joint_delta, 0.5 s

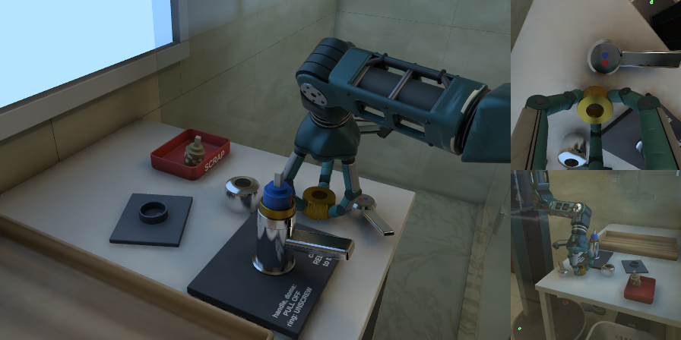R joints -7 -4 95 -36 -74 -112, 393 -25 23, 0 0 -100, -56 83 0, 44, tips 0 -31 151, 25 15 151, -27 16 151. Torso joints 813. Base. Camera -2 442 434, 66 -55 -51, -63 -78 4

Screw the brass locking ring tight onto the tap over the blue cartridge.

R521472674594477251485t500542473i453473458m548472457
